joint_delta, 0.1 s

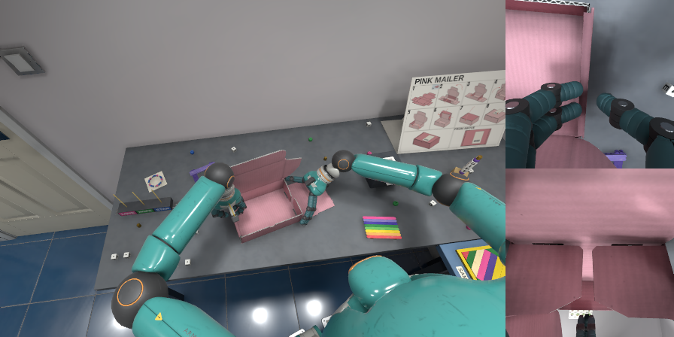R joints 57 36 -52 83 92 -55 -144, 492 12 30, 2 72 -69, -100 -2 -5, 126, tips 0 -91 135, 12 90 136, -12 90 136. L joints 76 60 -67 94 84 -84 -39, 501 235 97, 3 0 -100, -2 100 0, 13, tips 0 15 144, 12 -14 144, -12 -15 145. Torso joints 479. Base. Camera 147 251 848, 54 -16 -83, -36 -93 -5

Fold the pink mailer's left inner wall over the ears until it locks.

Rt500500500i500500499m500500500 L493507501497500504488507t500504501i500497501m500497501 B500500500
